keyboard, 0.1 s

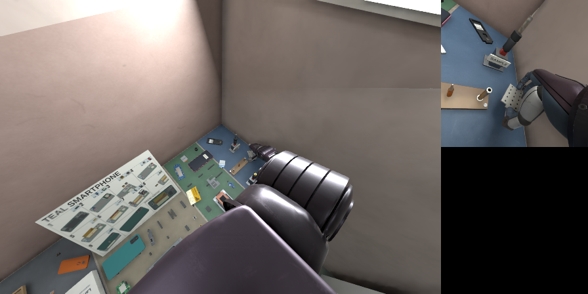R 187 770 453, 0 100 4, -23 -4 97, 27, tips 13 13 91, 13 67 91, 5 37 54, -9 35 48, -18 34 44. Base. Camera 819, 0 84 55, 100 0 0

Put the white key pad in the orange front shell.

> a14 r5 s16 i4 q2 l1 x15
